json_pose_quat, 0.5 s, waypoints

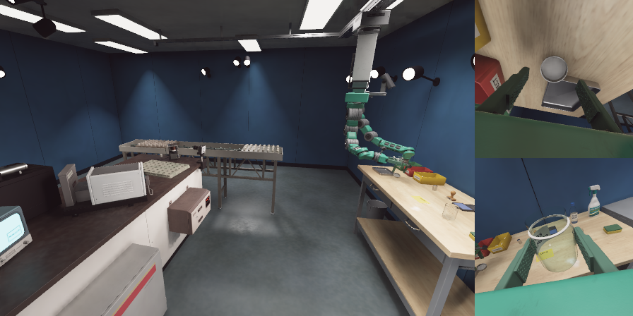R 356 -635 341, 96 22 -17, 22 -98 0, 70. L 466 32 71, -12 33 -94, -93 -36 0, 88. Base. Camera 109 -2556 836, -49 82 -29, 86 51 0
{"right": {"position": [0.356, -0.635, 0.341], "rotation": [0.072, -0.761, -0.085, -0.640], "gripper": 0.070}, "left": {"position": [0.466, 0.032, 0.071], "rotation": [0.103, -0.812, 0.555, 0.147], "gripper": 0.088}, "base": [0.000, 0.000, 0.000]}

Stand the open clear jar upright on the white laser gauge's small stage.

{"right": {"rotation": [0.071, -0.761, -0.085, -0.640], "gripper": 0.061}, "left": {"position": [0.462, 0.044, 0.036], "rotation": [0.101, -0.812, 0.555, 0.151]}}
